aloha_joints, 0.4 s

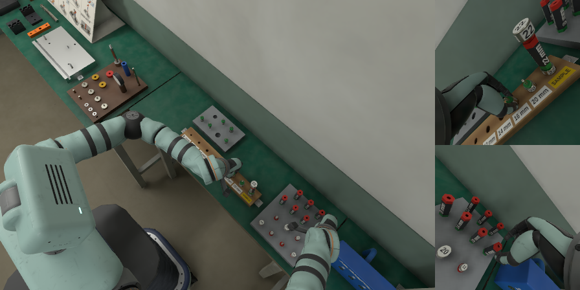R joints -56 144 37 82 120 -23 29, 601 -404 902, 0 0 -100, 100 0 0, 19, tips 13 17 104, 13 61 105, 5 37 63. L joints 84 17 -69 83 68 -102 114, 554 -78 840, 0 0 -100, -100 1 0, 5, tips 13 -27 104, 14 -50 105, 5 -38 53. Torso joints 188. Base. Camera 245 -326 1836, 31 33 -89, 72 -69 0
[1.465, 0.298, -1.210, 1.450, 1.183, -1.786, 1.983, 0.06, 0.013, -0.027, 0.104, 0.014, -0.050, 0.105, 0.005, -0.038, 0.053, -0.972, 2.505, 0.650, 1.431, 2.087, -0.405, 0.502, 0.24, 0.013, 0.017, 0.104, 0.013, 0.061, 0.105, 0.005, 0.037, 0.063, 0.188, 0.000, 0.000, 0.000]

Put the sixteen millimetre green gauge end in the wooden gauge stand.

[1.462, 0.296, -1.213, 1.451, 1.178, -1.784, 1.985, 0.07, 0.013, -0.025, 0.104, 0.014, -0.051, 0.105, 0.005, -0.038, 0.053, -0.971, 2.505, 0.650, 1.432, 2.087, -0.405, 0.503, 0.24, 0.013, 0.017, 0.104, 0.013, 0.062, 0.105, 0.006, 0.037, 0.063, 0.188, 0.000, 0.000, 0.000]
